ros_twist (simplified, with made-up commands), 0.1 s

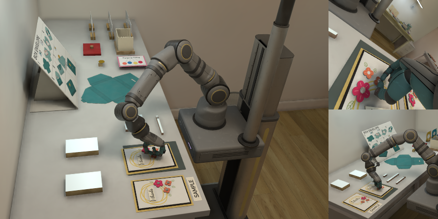R 357 237 12, 0 0 -100, -92 38 0, 0, tips 15 29 91, 16 46 92, 5 37 58. Base. Camera 587 1155 900, -22 -79 -58, -97 21 7

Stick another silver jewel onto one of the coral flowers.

twist: {linear: {x: 0.000, y: 0.000, z: 0.000}, angular: {x: 0.00, y: 0.00, z: 0.00}}
gripper: {position: 0.000}
thumb: {thumb_x: 0.000, thumb_y: 0.000, thumb_z: 0.000}
index: {index_x: 0.000, index_y: 0.000, index_z: 0.000}
middle: {middle_x: 0.000, middle_y: 0.000, middle_z: 0.000}
cmd_vel: {linear: {x: 0.000, y: 0.000}, angular: {z: 0.00}}
